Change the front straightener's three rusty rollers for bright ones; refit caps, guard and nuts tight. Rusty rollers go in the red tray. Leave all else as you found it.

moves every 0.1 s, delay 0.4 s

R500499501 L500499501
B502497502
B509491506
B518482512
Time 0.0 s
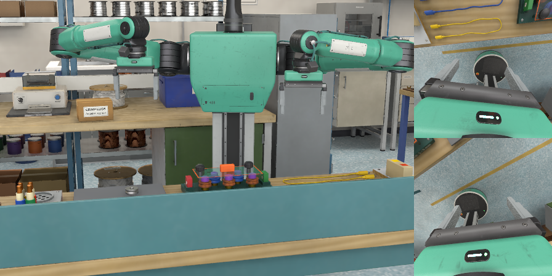C514 R445572670500600500400500505110e374531730 L573581661500600500400500505110e657540699

B526472518
B533464523
B540459527
B544455529
B546453531
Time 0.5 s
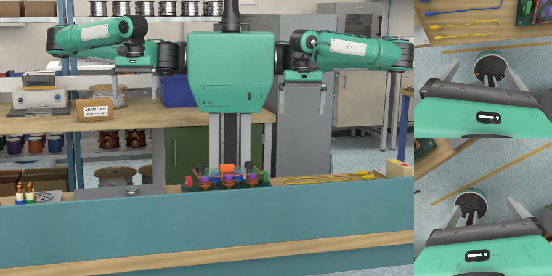C514 R443571662499600500400499501110e369531719 L571581656500600500400500502110e652540697

B547453532
B545455531
B541457528
B536462524
B529470520
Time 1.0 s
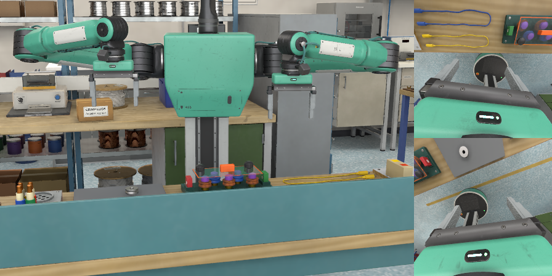C514 R432572631500600500400500491110e354531681 L560581640500600500400500492110e638540690

B520479514
B511488508
L503499504
hold
R501499502
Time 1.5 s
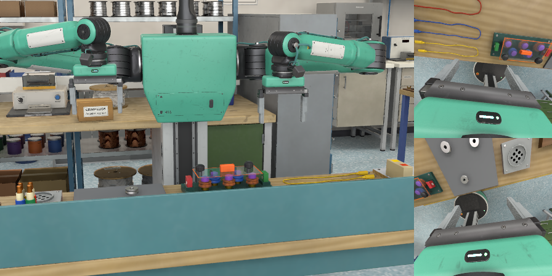C514 R426572607500600500401500483110e345530651 L554582626500600500401500483110e627540683

hold
hold
hold
hold
hold
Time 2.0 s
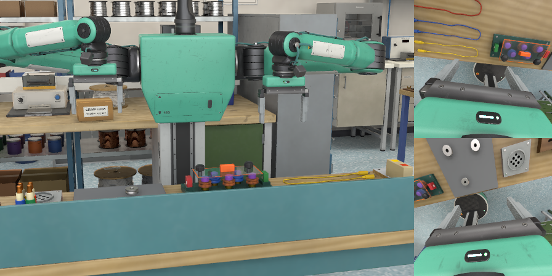C514 R427572607500600500402500482110e345531649 L554581627500600500401500483110e627540683

R507502503500502500460 L499507503500503500460
R515507503500504500460 L496517504500507500460
R529513505500504500460 L494532507500509500460
R541518507500504500460 L492542510499509500460
R549521508500505500478e533496470 L492542511499508500500
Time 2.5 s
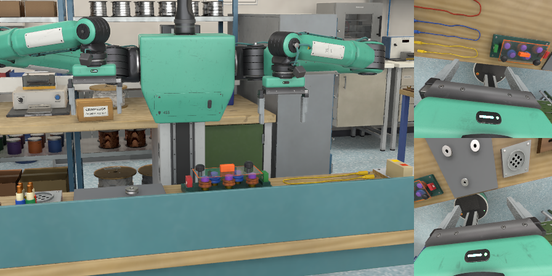C514 R428572607500600500401500483105e345531649 L554582626500600500401500484100e627541682

R552523509500505500500 L493534509500508501500
R552523509500504500500 L495522506500509501500
R552524509500504500500 L497511504500508500500
R552524509500505499500 L498503503500505500500
R551523509499505499500e548506474
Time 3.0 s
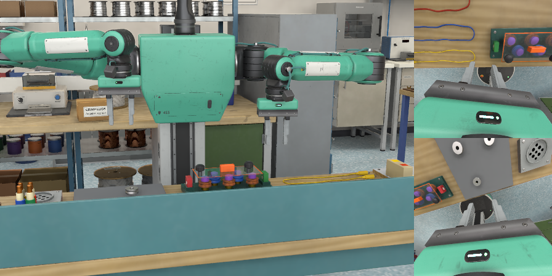C514 R449582610499600500400499492042e359529636 L550601630500600500400500500038e627549682

R551523509499504500500e548504477 L500499501
R552524509500504500500e550506479
R550526509500505499500
R545527507500505499500
R532528506500504499500
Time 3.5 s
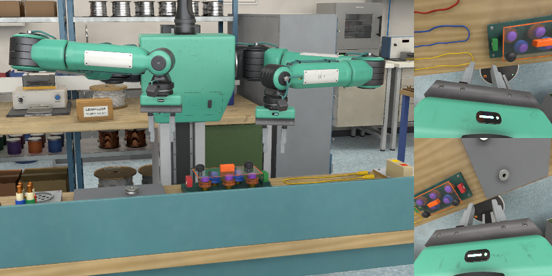C514 R475595615499600500400499500042e383532622 L549604631500600500400500508038e627551682

R518526504499503500500
R506518502
R501509501
R499503500
hold
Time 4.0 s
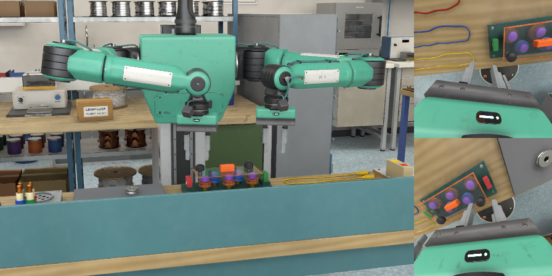C514 R496609618499600500400499507042e404538616 L550604631500600500400500508038e627551682

hold
hold
hold
hold
hold
hold
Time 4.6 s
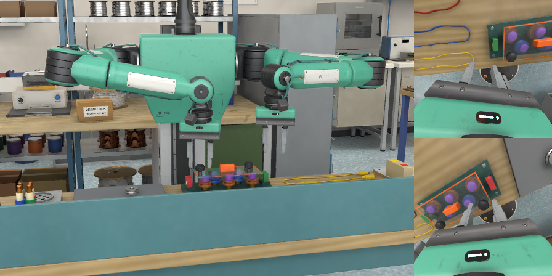C514 R496612618499600500400499507042e404540615 L550604631500600500400500508038e627551682

R498499501
R498498502 L498498502
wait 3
R499500501500515500500
R499501501500530500500
R499502502500538500500
R499501502500538500500e500498500
